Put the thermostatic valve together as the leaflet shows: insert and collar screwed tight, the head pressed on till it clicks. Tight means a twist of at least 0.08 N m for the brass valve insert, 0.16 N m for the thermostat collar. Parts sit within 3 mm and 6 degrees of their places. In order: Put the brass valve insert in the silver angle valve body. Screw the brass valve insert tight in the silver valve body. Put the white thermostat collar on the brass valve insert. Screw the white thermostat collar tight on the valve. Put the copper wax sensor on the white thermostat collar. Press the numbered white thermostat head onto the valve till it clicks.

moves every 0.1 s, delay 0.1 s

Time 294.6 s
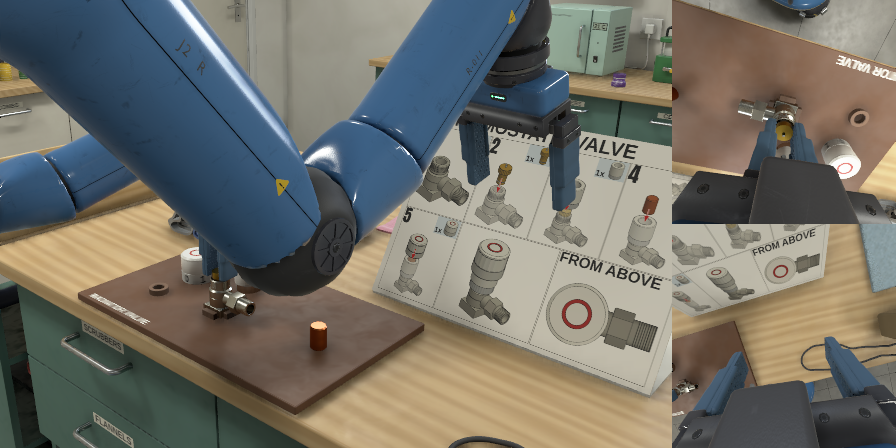C521 R546560440519596521569502428094e488548380 L457607487499600500421500562032e398563436

hold
hold
hold
hold
L500499499500477499500
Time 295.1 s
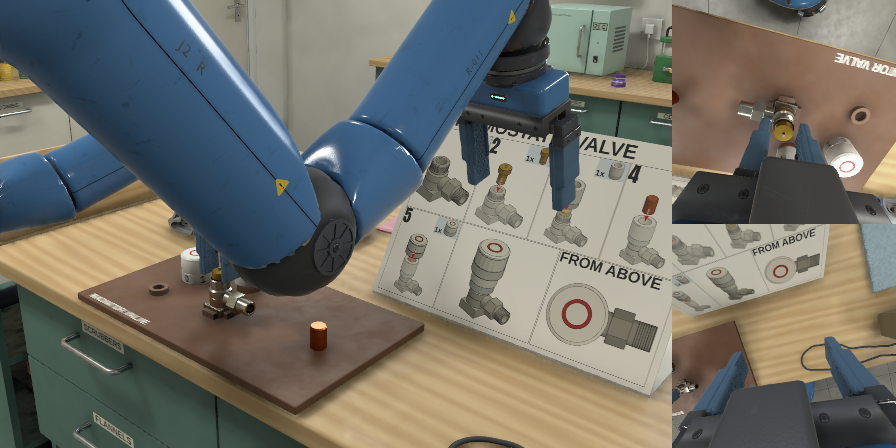C521 R546560440519596521569502428094e488548380 L457607487500600500421500561032e398563436

L500499499500454499500
L499500500500446500500
L499500500500445500500
L500500500500445500500
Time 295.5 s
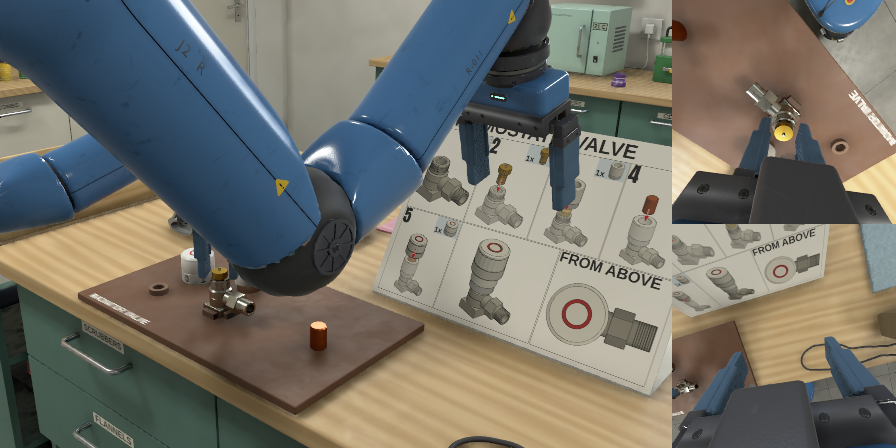C521 R545560440519596521569502428094e488548380 L457607487500600500401500490032e397563436

L500500500500445500500
L500500500500445500500
L500499500500445500500
L500499500500445500500
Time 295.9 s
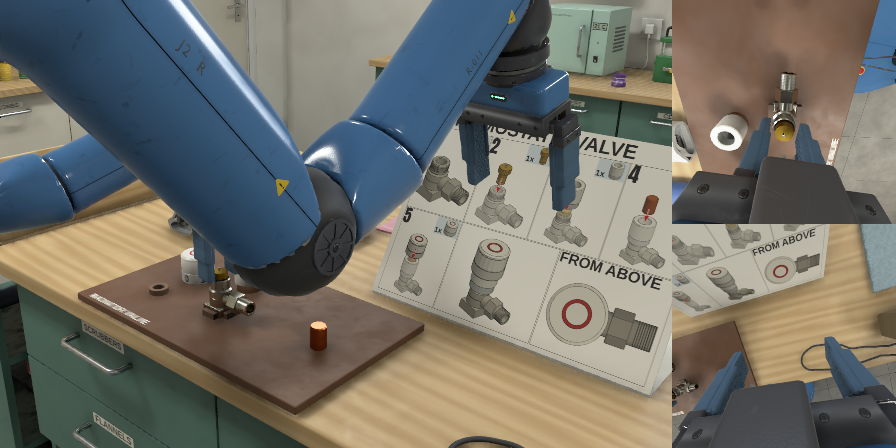C521 R546560440519596521569502428094e488548380 L457607487500600500441500419032e397563436

L500500500500445500500
L500500499500446500500
L500500499500446500500
L500500500500445500500
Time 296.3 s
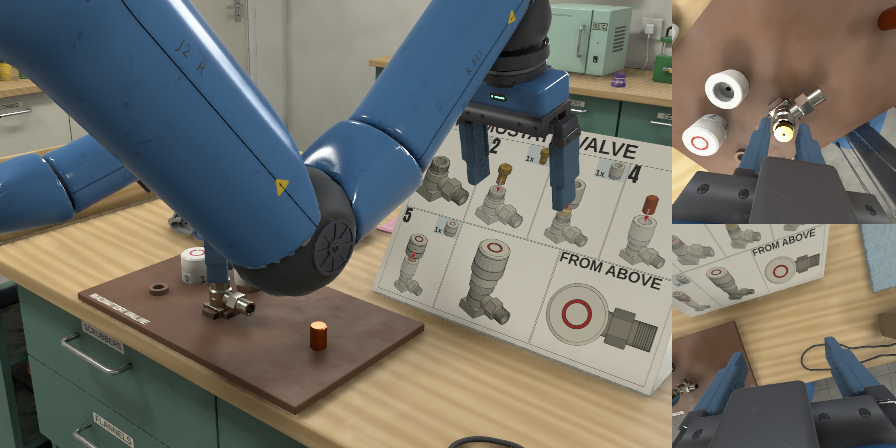C521 R546560440519596521569502428094e488548380 L457607486500600501520501402032e397563436

L500500500500445500500
L500499500500445499500
L499499500500445499500
L499500500500445500500
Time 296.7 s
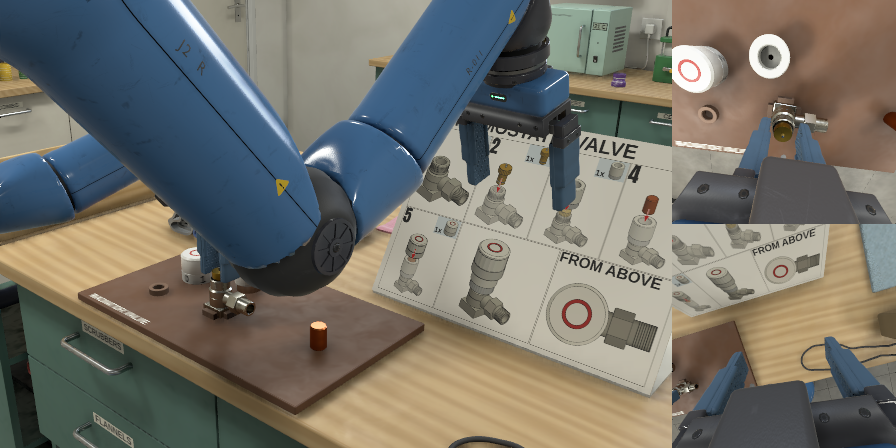C521 R546560440519596521569502428094e488548380 L457607487500600501587500450032e397563436

L500500500499445500500
L500499500500445500500
L500499500500445500500
L500500499500445499500
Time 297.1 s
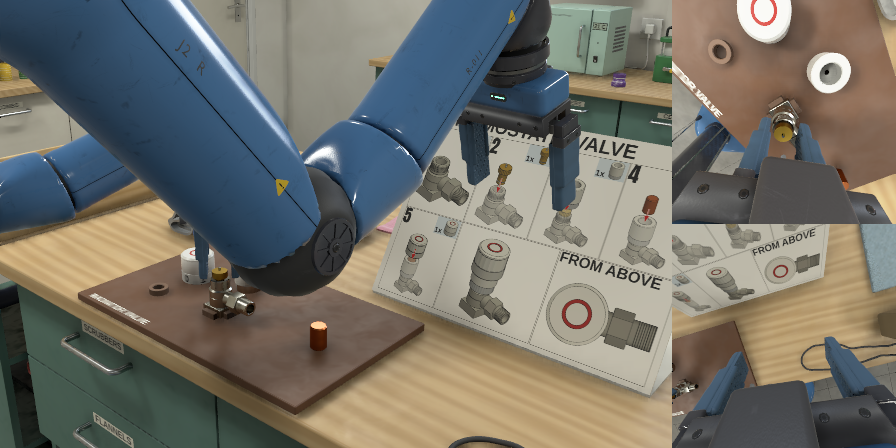C521 R546560440519596521569502428094e488548380 L457607487500600500595500531032e397563436

L500500500500446500500
L500500500500446500500
L500500500500445500500
L500500499500445500500
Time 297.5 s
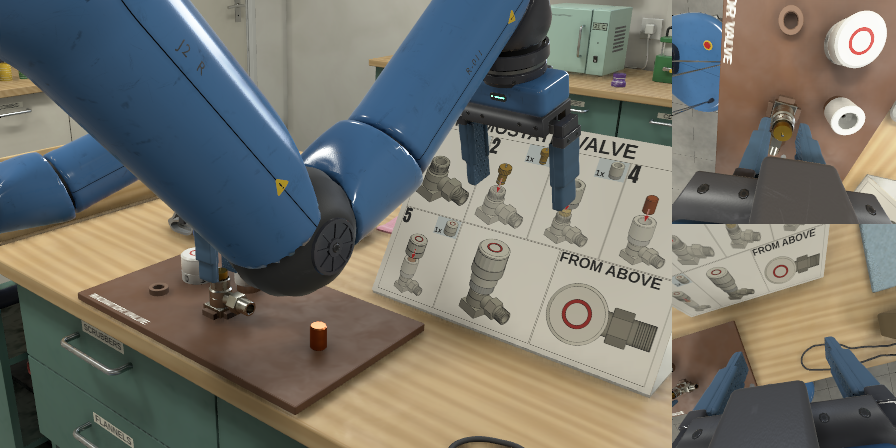C521 R545560440519596521569502428094e488548380 L457607487500600500541500591032e397563436

L500499500500445500500
L500499500500445500500
L499500500501449500468
L499500500501469500500
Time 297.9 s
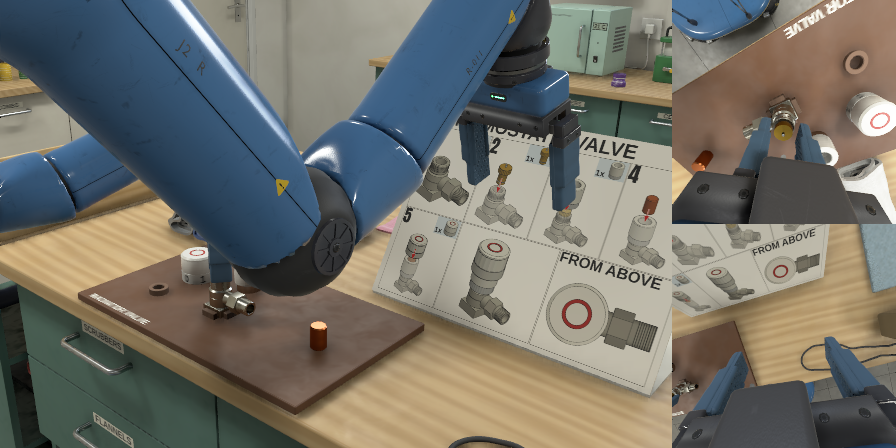C521 R546560440519596521569502428094e488548380 L457607487500600500462500592032e397563436

L500500500500489500500
hold
hold
hold
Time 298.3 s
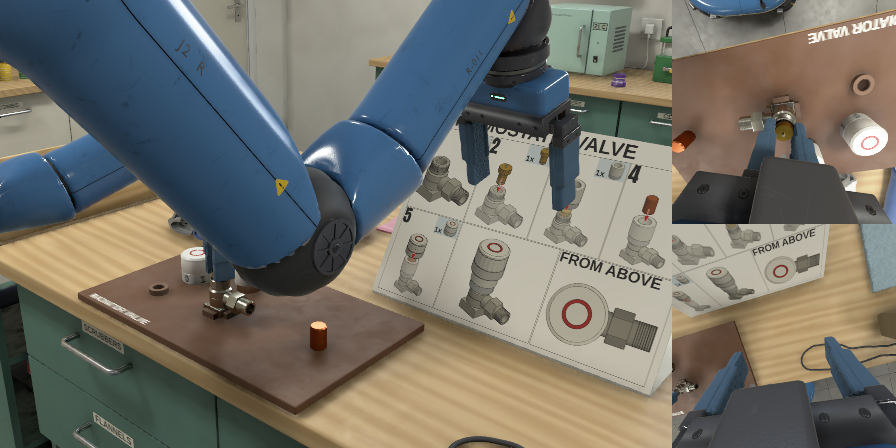C521 R546560440519596521569502428094e488548380 L457607487500600500453500588020e397563436

L500499500500504500500
L500499500500523500500
L500499500500544500500
L500499500500553500500
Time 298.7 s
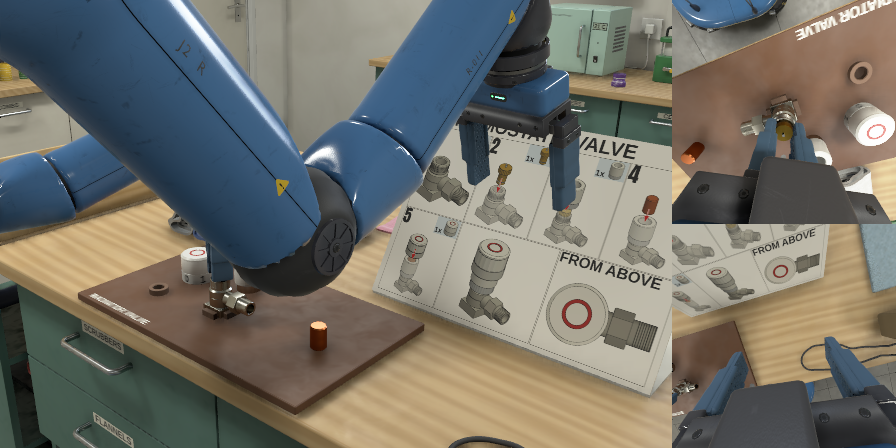C521 R546560440519596521569502428094e488548380 L457607487500600500486500599020e398563436

L499499500500555500500
L499500500500555500500
L500500500500555500500
L500500500500555500500
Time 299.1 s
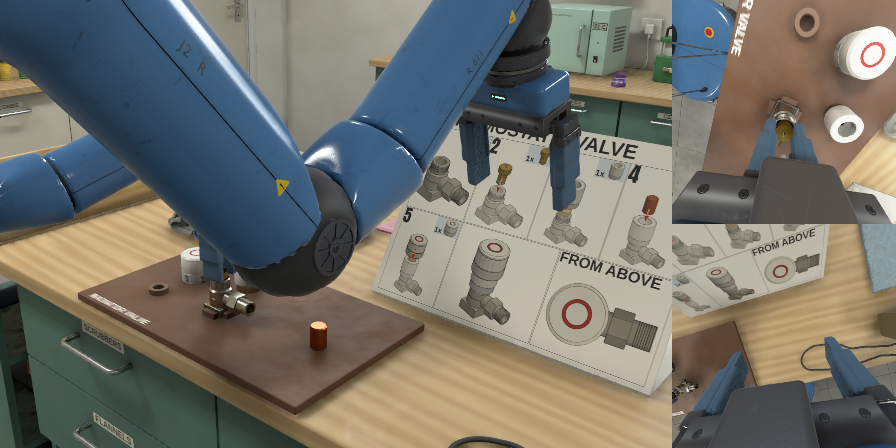C521 R546560440519596521569502428094e488548380 L457607486500600500564500577020e397563436

L500500501500555500500
L500500501500555500500
L500500501500555500500
L500500501500554500500
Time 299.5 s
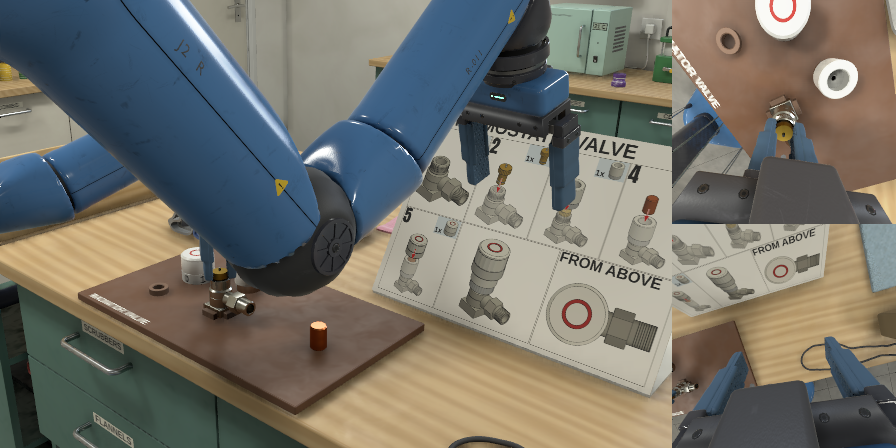C521 R545560440519596521569502428094e488548380 L457607486500600500600500504020e397563436

L500500501500554500500
L500500501500555500500
L500500500500555500500
L500500500500555500500
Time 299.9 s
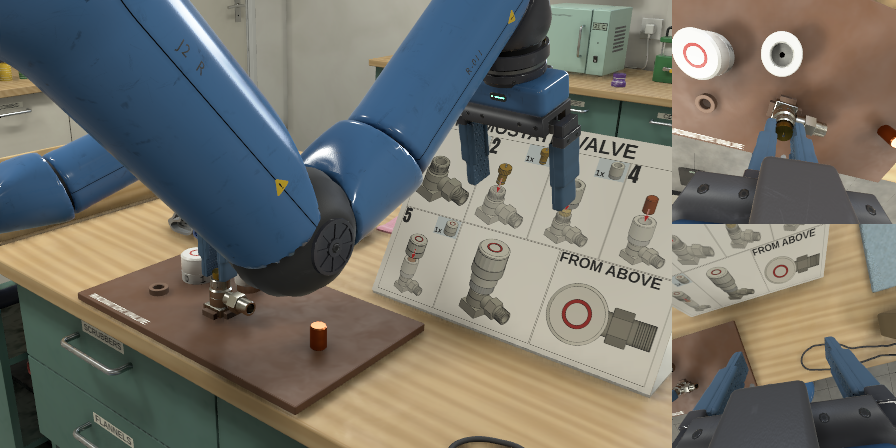C521 R545560440519596521569502428094e488548380 L457607486500600500570500429020e397563436

L500500500500555500500
L500500500500555500500
L500500500500555500500
L500500500500555500500
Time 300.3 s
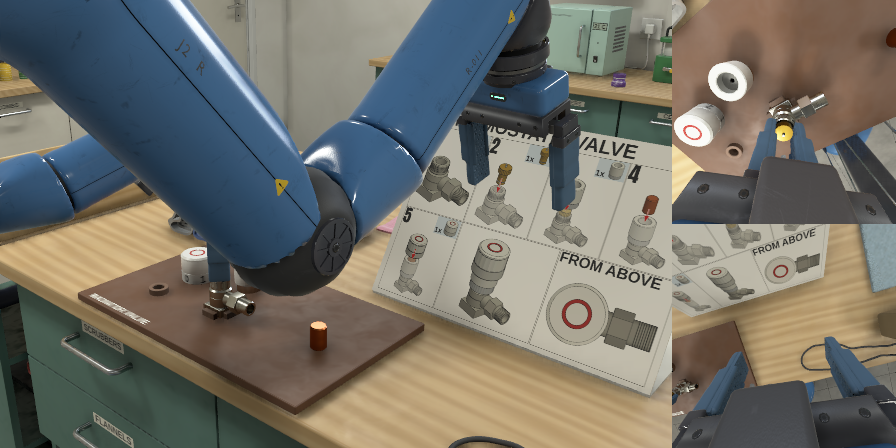C521 R545560440519596521569502428094e488548380 L457607486500600500493500400020e397563436

L500500500500555500500
L500500500500555500500
L500500500500555500500
L500500500500555500500
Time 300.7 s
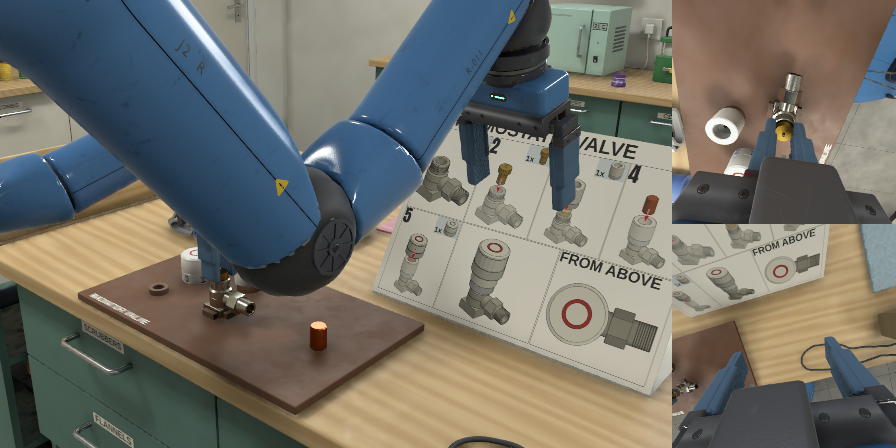C521 R545560440519596521569502428094e488548380 L457607487500600500421500438020e397563436

L500500500500555500500
L500500500500555500500
L500500500500554500500
L500500500500554500500
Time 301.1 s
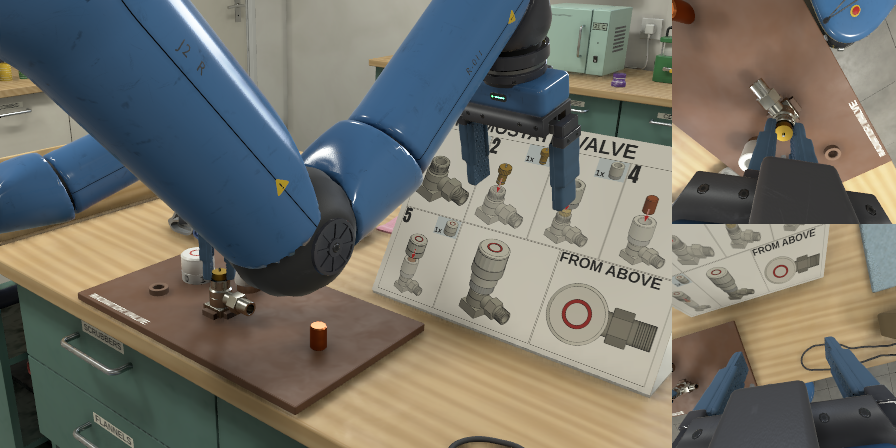C521 R546560440519596521569502428094e488548380 L457607487500600500401500517020e397563436

L500500500500551500514
L500500500500532500512
L500500500500511499500
hold
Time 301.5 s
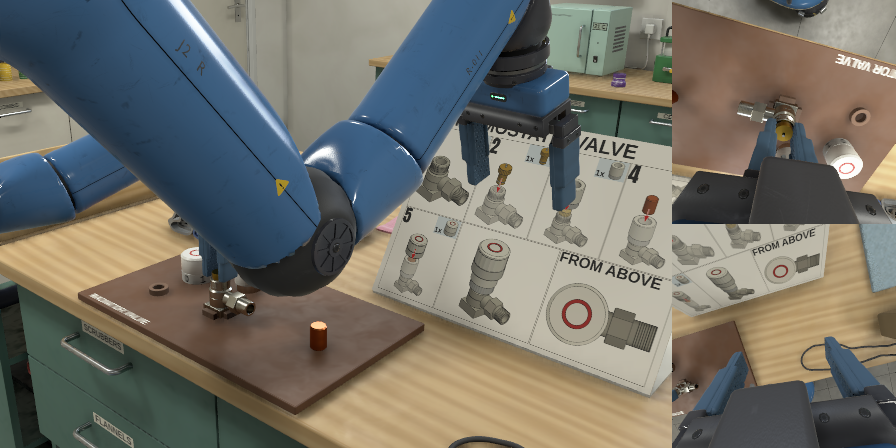C521 R545560440519596521569502428094e488548380 L457607487500600500421500561020e397563436

L500499500500500500500
hold
hold
hold
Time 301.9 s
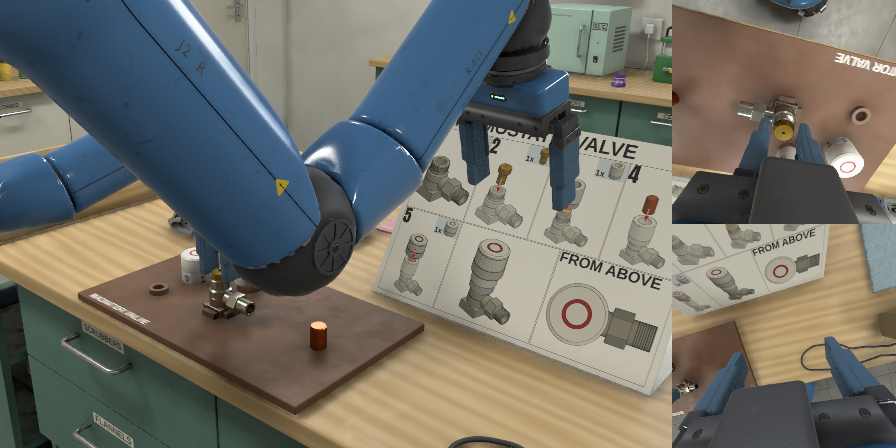C521 R546560440519596521569502428094e488548380 L457607487500600500421500561032e397563436

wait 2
L500500499500480500500
L500500499500459500500
L500500500500452500500
L499500500500452500500
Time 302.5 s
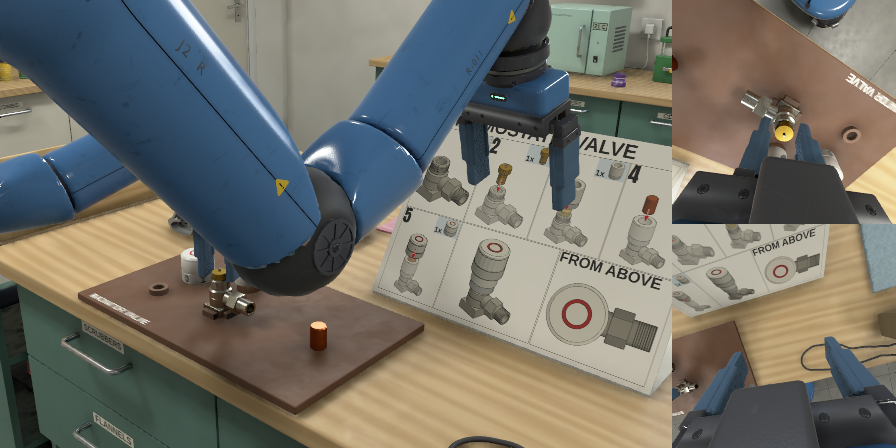C521 R546560440519596521569502428094e488548380 L457607486500600500401500517032e397563436

L499500500500452500500
L500500500500452500500
L500499500500451500500
L500499500500451500500
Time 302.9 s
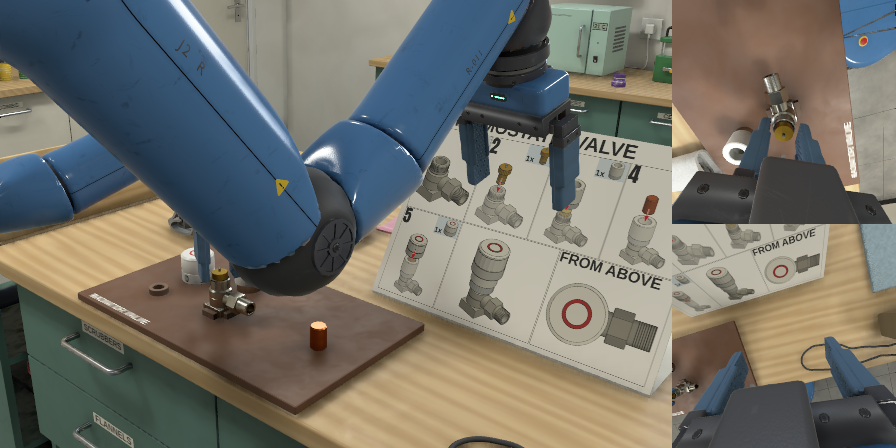C521 R545560440519596521569502428094e488548380 L457607487500600500416500446032e397563436

L500500500500452500500
L500500500500452500500
L500500499500452500500
L500500499500455500494
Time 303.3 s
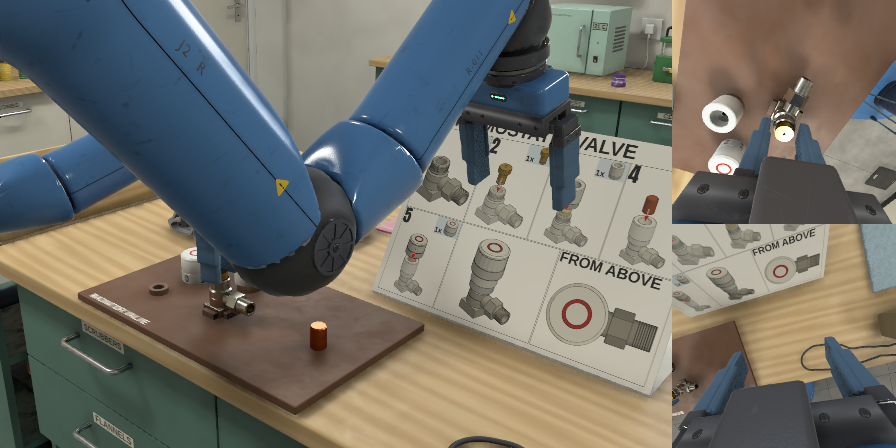C521 R546560440519596521569502428094e488548380 L457607487500600500474500404032e397563436

L500500500500472500500
hold
L499499500500499500500
L499499500500500500494
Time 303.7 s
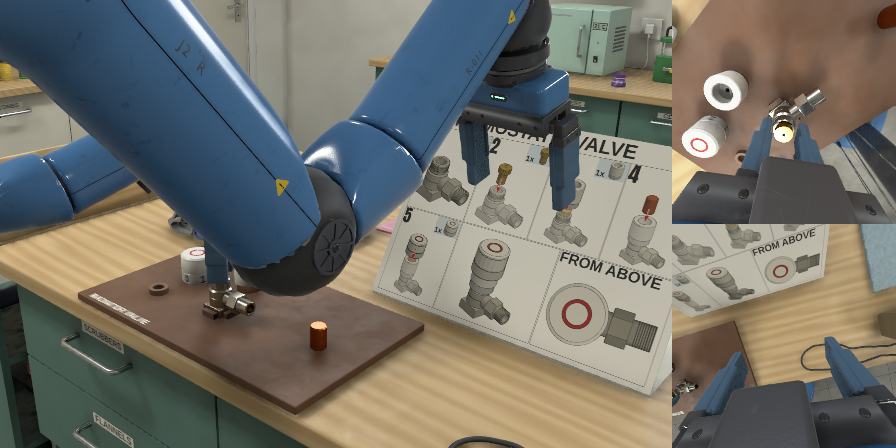C521 R546560440519596521569502428094e488548380 L457607487500600500498500400026e397563436

L500500500500500500494
L500500500500500500494
hold
L500500500500504500494
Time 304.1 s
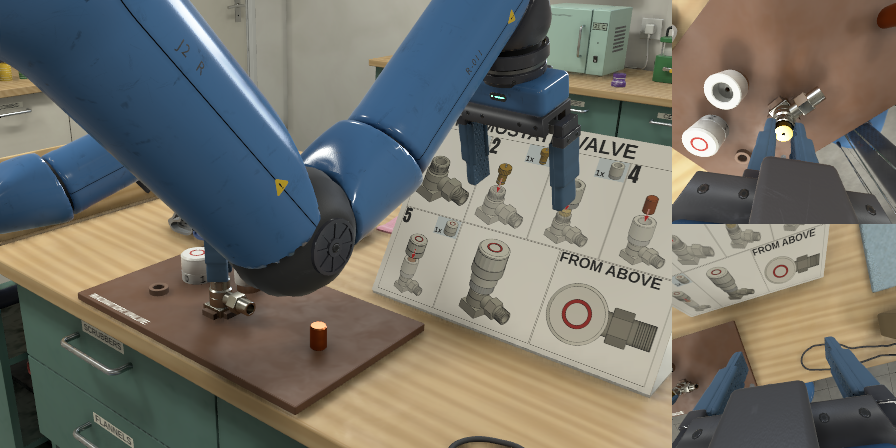C521 R545560440519596521569502428094e488548380 L457607486500600500498500400021e397563436

L500500500500524500500
L500500500500544500500
L500500500500553500500
L500500500500555500500
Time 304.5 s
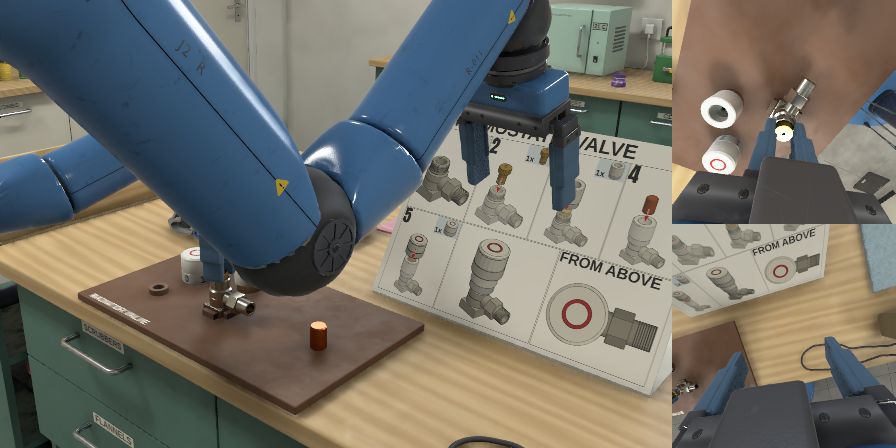C521 R545560440519596521569502428094e488548380 L457607486500600500446500416021e397563436

L500500500500556500500
L500500500500556500500
L500500500500555500500
L500500500500551500500
